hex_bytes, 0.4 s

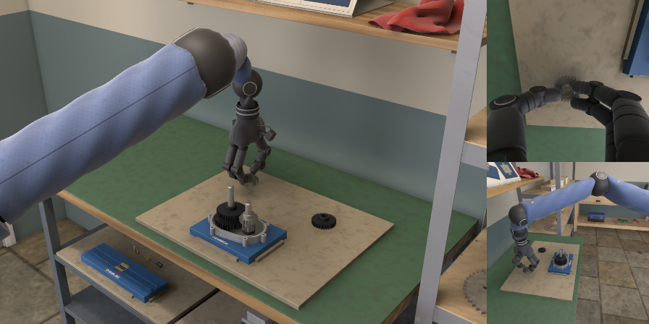R 4 749 1385, 0 100 1, -67 1 -74, 14, tips 0 -21 158, 15 15 160, -15 15 160. Base. Camera 1659, -1 45 89, 100 1 0

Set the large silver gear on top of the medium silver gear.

AA2AEB57A7F47EF7E5FFF800800800800800800800800800800800800
